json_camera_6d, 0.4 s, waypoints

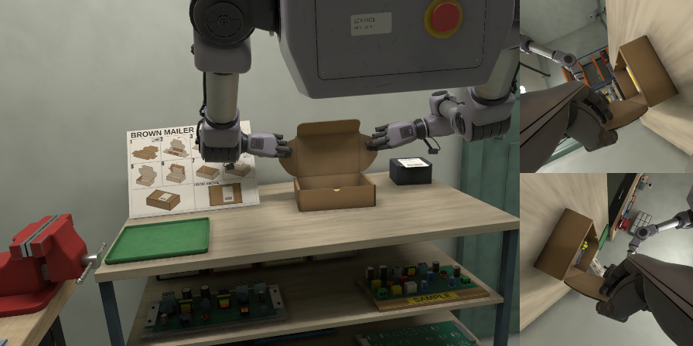R 367 -90 1246, -64 12 75, -72 23 -65, 15, tips 15 30 124, 21 58 125, 5 62 125, -11 40 66, -27 38 60. L 81 -68 1254, 70 2 72, -71 -12 69, 20, tips 15 -26 124, 22 -61 125, 5 -62 125, -11 -40 66, -27 -37 60. Base. Camera 1268, -8 -97 -25
{"right": {"position": [0.367, -0.090, 1.246], "rotation": [0.256, 0.965, 0.060, -0.720, 0.232, -0.654], "gripper": 0.015, "thumb": [0.015, 0.030, 0.124], "index": [0.021, 0.058, 0.125], "middle": [0.005, 0.062, 0.125], "ring": [-0.011, 0.040, 0.066], "little": [-0.027, 0.038, 0.060]}, "left": {"position": [0.081, -0.068, 1.254], "rotation": [-0.105, 0.992, 0.068, -0.711, -0.123, 0.692], "gripper": 0.020, "thumb": [0.015, -0.026, 0.124], "index": [0.022, -0.061, 0.125], "middle": [0.005, -0.062, 0.125], "ring": [-0.011, -0.040, 0.066], "little": [-0.027, -0.037, 0.060]}, "base": [0.000, 0.000, 0.000]}

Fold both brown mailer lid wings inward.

{"right": {"position": [0.367, -0.090, 1.246], "rotation": [0.253, 0.966, 0.056, -0.731, 0.229, -0.643], "gripper": 0.011, "thumb": [0.015, 0.033, 0.123], "index": [0.021, 0.051, 0.125], "middle": [0.005, 0.060, 0.125], "ring": [-0.011, 0.040, 0.067], "little": [-0.027, 0.037, 0.060]}, "left": {"position": [0.081, -0.068, 1.254], "rotation": [-0.097, 0.994, 0.059, -0.711, -0.110, 0.695], "gripper": 0.017, "thumb": [0.015, -0.027, 0.124], "index": [0.021, -0.053, 0.125], "middle": [0.005, -0.062, 0.125], "ring": [-0.011, -0.040, 0.067], "little": [-0.027, -0.037, 0.059]}, "base": [0.000, 0.000, 0.000]}
